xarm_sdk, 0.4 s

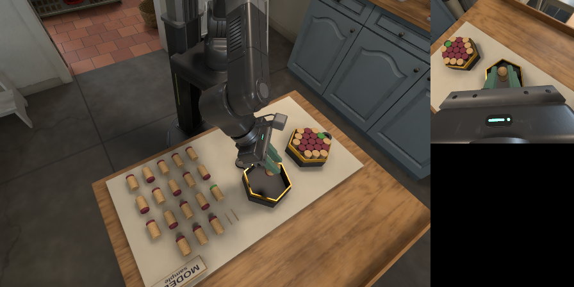R 527 -372 137, 63 26 -73, 38 -92 0, 22. Base. Camera 565 -695 632, -32 45 -83, 77 63 4
arm.set_servo_cartesian([526.8, -371.7, 136.9, -179.9, -43.0, 22.5])
arm.set_gripper_position(173)
base.move(0.0, 0.0, 0.0)

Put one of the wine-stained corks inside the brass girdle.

arm.set_servo_cartesian([559.6, -357.5, 115.0, -180.4, -58.0, 22.8])
arm.set_gripper_position(3)
